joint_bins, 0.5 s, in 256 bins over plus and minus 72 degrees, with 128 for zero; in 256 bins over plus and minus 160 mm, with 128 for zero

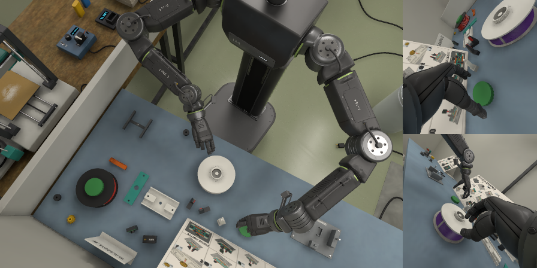R joints 80 32 -101 116 17 -32 68, 472 79 101, 25 38 -89, 50 74 45, 22, tips 13 22 104, 20 57 105, 6 57 105, -8 34 56, -18 33 50. L joints 70 63 -77 80 100 -49 -47, 590 360 66, 14 11 -98, -63 78 0, 80, tips 13 7 104, 19 -84 106, 5 -86 105, -8 -33 56, -18 -33 50. Torso joints 771. Base. Camera 691 207 1027, -25 -18 -95, -61 79 1

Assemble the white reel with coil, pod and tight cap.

128 128 128 128 128 128 128 71 128 128 128 128 128 128 128 128 128 128 128 128 128 128 128 124 113 127 98 145 121 110 252 128 128 128 128 128 128 128 128 128 128 128 128 128 128 128 128 128 128 128
